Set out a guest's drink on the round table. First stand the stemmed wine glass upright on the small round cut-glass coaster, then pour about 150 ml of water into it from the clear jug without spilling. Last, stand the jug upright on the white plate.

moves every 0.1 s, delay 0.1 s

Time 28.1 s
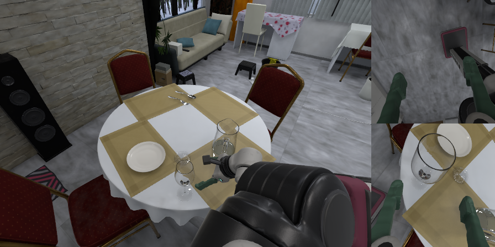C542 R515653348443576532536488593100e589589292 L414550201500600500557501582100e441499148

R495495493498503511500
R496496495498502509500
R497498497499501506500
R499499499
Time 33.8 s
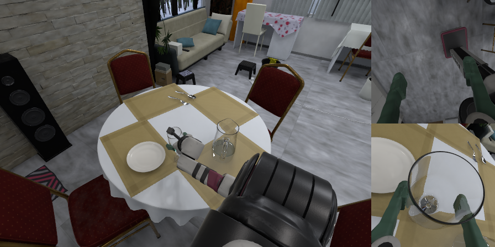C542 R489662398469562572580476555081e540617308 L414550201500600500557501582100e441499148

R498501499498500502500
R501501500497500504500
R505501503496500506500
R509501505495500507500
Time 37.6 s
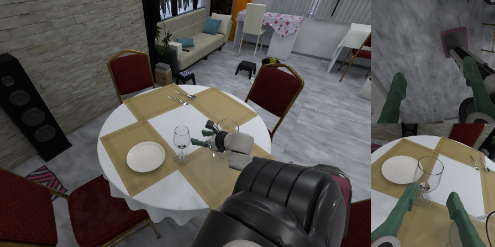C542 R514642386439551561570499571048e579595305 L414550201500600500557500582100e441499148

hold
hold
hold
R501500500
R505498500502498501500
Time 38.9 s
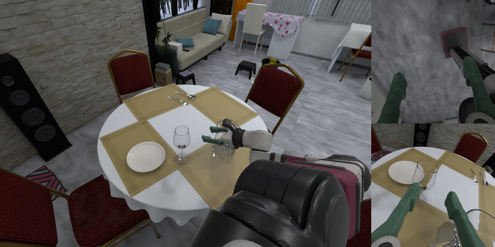C542 R523637386427542555559496581046e585587305 L414550201500600500557500582100e441499148

hold
R504499500501498500500
R509497499502497500500
R516495497503495501500
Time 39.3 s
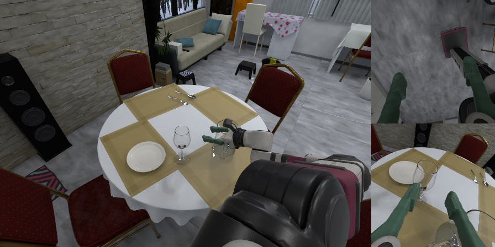C542 R524637386426541554557495582046e585587305 L414550201500600500557500582100e442499148

R522494495504492501500
R529492492506490501500
R534489489507489500500
R536487486507488498500
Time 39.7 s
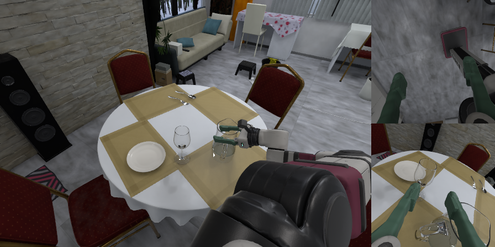C542 R535634383420537547547490588046e587583305 L414550201500600500557500582100e441499148

R535487484507489496500
R530488484506491494500
R523489485505492494500
R515491489504494496500
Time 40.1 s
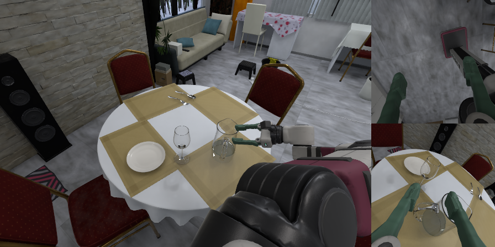C542 R549628376416539538531478592046e591574304 L414550201500600500557501582100e441499148

R509494493503496497500
R504498497
hold
hold
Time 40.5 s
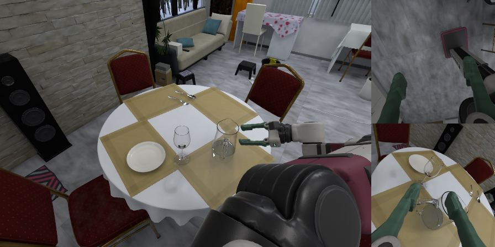C542 R553626374416541535526474593046e593569304 L414550201500600500557501582100e441499148

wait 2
L499501500
L498501499501499500500
L496501499501498500500
L494502499502496500500
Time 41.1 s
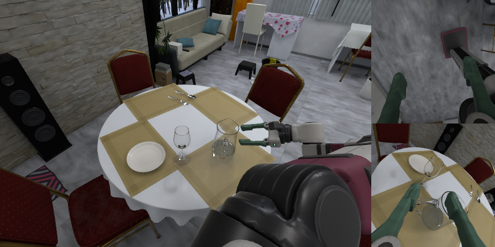C542 R553626374416541535526474593046e593569304 L414551201500600500557500582100e441500148

L492503498503495500500
L490504498504494500500
L488506498504493499500
L486507497505492499500
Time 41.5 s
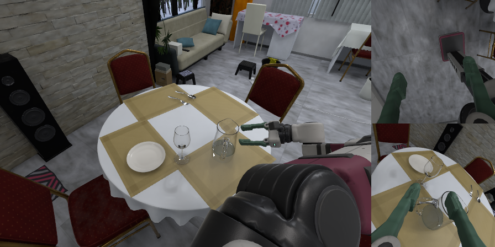C542 R553626374416541535526474593046e593569304 L411552201500600505551496586100e437504145

L484509498506490499500
L483511498506489498500
L482513498506488497500
L481515499506486496500
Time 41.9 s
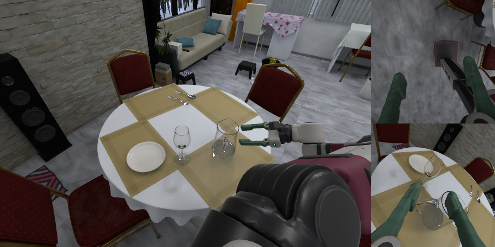C542 R553626374416541535526474593046e593569304 L403557200501599515535486593100e428517139

L480518501507485496500
L480522502507484495500
L480524504507483493500e482538498
L480528506507482492500e483538500
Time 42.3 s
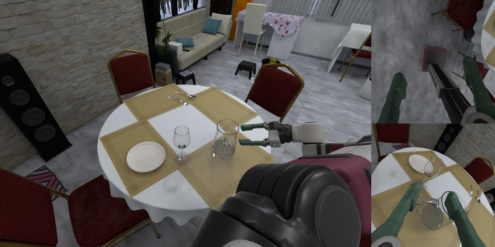C542 R553626374416541535526474593046e593569304 L395564200504597525514475596100e421530137

L482531509506481491500
L484533512506480489500
L486536515505480487500
L488540518504480486500
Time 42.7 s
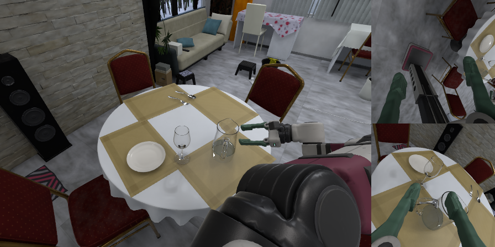C542 R553626374416541535526474593046e593569304 L387578204509593537481465592100e414550139

L492542522504480484500
L497543526503480483500
L501544530501481482500
L506544534499481480500
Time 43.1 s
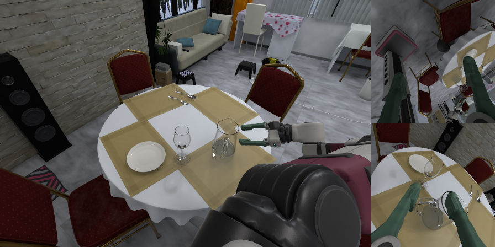C542 R553626374416541535526474593046e593569304 L384599215520586548442471576100e409579151

L511543538498481479500
L515540543498481477500
L516536549497478474500
L513530556495474470500
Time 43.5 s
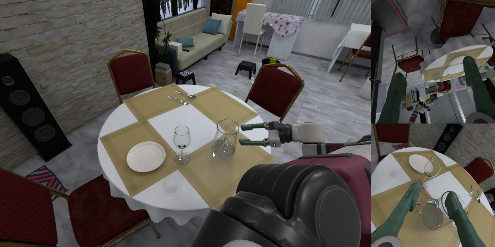C542 R553626374416541535526474593046e593569304 L388616230532579553419494558100e411594164

L509523563493470466500
L506515565491468464500
L504509562489469463500
L504506558488470463500
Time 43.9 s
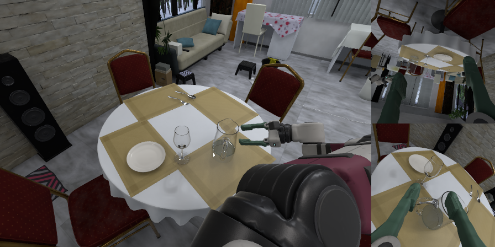C542 R553626374416541535526474593046e593569304 L393628261545562564415551511100e414604192

L506505555487473464500
L510504553485476465500
L515504550484478466500
L519505546483481468500
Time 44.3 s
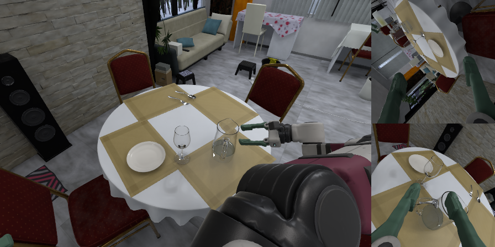C542 R553626374416541535526474593046e593569304 L397630285551550570459586470100e415601211

L522505542483484471500
L524504538482486473500
L526504533482487475500
L527504529483489477500
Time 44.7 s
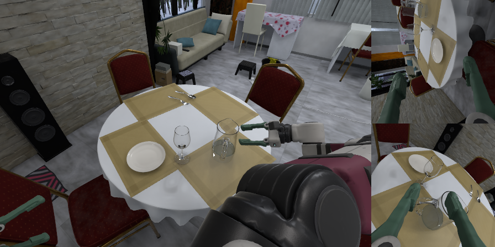C542 R553626374416541535526474593046e593569304 L406633302556544570503583445100e417598222

L527505525484491480500
L526505521484492483500
L525504517485494485500
L523504513487495487500
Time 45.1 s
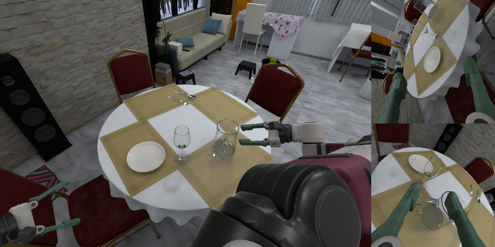C542 R553626374416541535526474593046e593569304 L420635314560543567539557428100e422592234

L519504510489496490500
L515503508491496492500
L513501506494497494500
L509501503496499496500
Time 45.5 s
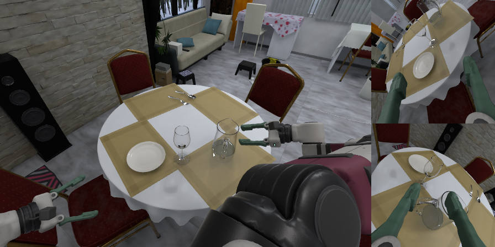C542 R553626374416541535526474593046e593569304 L428636319563544564550540423100e424590238

L504501501497500498500
L501500501
hold
hold
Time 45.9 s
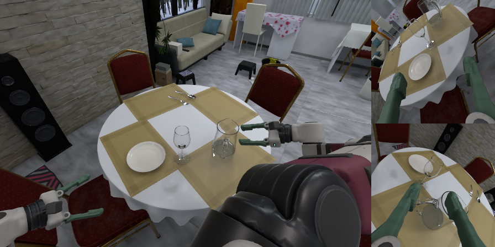C542 R553626374416541535526474593046e593569304 L430637320564545563552534422100e425588240

hold
R500501500 L500502499e501507497
R500507500e500506500 L500507499e501512497
R500514500e500513500 L499514500e500515499
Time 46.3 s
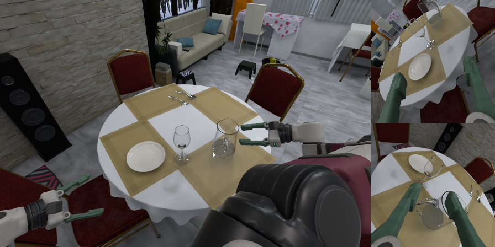C542 R553626374416541535526474593046e593568304 L431637320564545563552535422100e425589239

R500519500e500519500 L499520500e500520500
R500524500e499525499 L499525501e499516503
R500528500e498531499 L500528501e498511507
R500527500e498529499 L500526500e499516504
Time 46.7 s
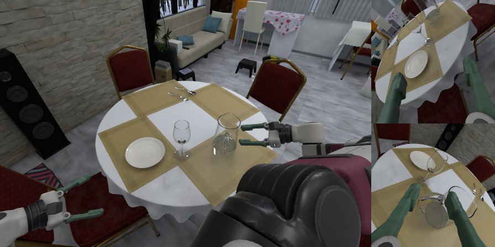C542 R553627374416541535526474593046e593568304 L430638320564545563552535422100e425587240

R500523500e499524500 L500524500e500521500
R500521500e500520500 L499521500e500522500
R500520500e500520500 L499521500e500521500
R500522500e500522500 L499522501e500522500
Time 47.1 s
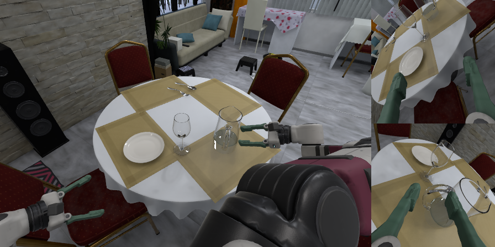C542 R553627374416541535526474593046e592571304 L430638320564545563552535422100e425586241

R500522500e500522500 L500522501e500522500
R500522500e500521500 L500522500e500522500
R500519499e501518500 L500520500e500525498
R500514499e502511501 L499514500e502532493
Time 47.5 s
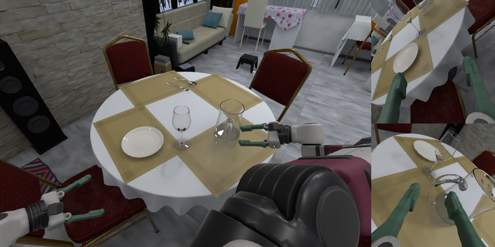C542 R553627374416541535526474593046e592570304 L430638320564545563552535422100e425587241

R500507500 L499507500
hold
hold
hold
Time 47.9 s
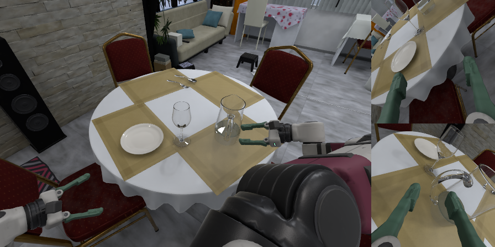C542 R553626374416541535526474593046e593569304 L430637320564545563552535422100e425588240

hold
R499500500
R497501502
R494503504
R489506507500499500500
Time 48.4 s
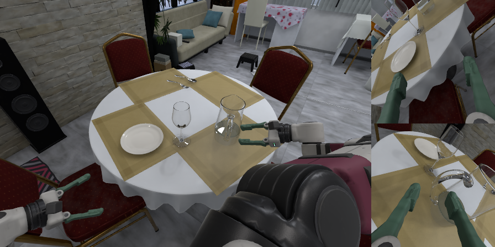C542 R552626374416541535526474593046e592569304 L430637320564545563552535422100e425588240

R485508510
R484508510500499500500
R483508509
R483508507
